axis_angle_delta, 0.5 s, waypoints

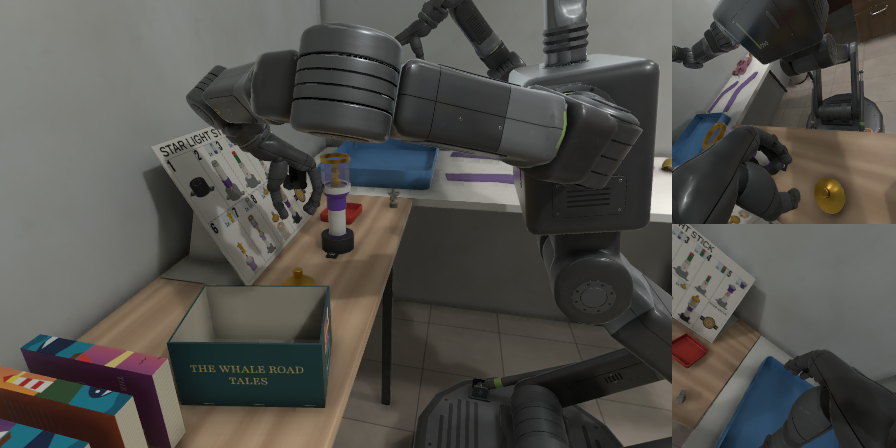R 375 -403 334, 0 0 -100, 100 0 0, 96, tips 15 -12 123, 21 106 124, 4 106 125, -13 107 122, -28 104 102. L 470 179 154, -1 0 -100, 71 70 0, 32, tips 15 -23 125, 23 -70 125, 6 -70 125, -10 -40 66, -21 -40 60. Base. Camera 198 812 415, 28 -88 -39, -96 -29 -3

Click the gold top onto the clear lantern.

right position: 0.0 0.0 0.0
left position: 0.2 1.4 -7.6; rotation: -0.04 -0.06 1.00 5.5; gripper: 3.2; thumb: 0.0 0.0 0.0; index: 0.0 0.0 0.0; middle: 0.0 0.0 0.0; ring: 0.0 0.0 0.0; little: 0.0 0.0 0.0
base: 0.0 0.0 0.0
